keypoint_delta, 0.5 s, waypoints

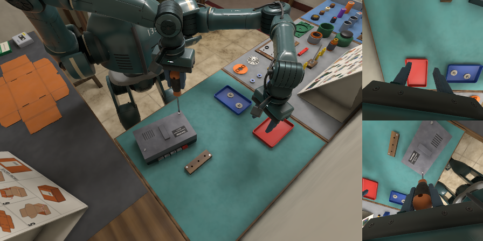R -39 457 452, 1 100 1, -97 0 26, 31. L 239 565 369, 0 100 0, -46 0 89, 55. Base. Camera 676, -4 83 56, 100 5 0

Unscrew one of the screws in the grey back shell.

R501507499468501523529501482 L500500500 B500500500
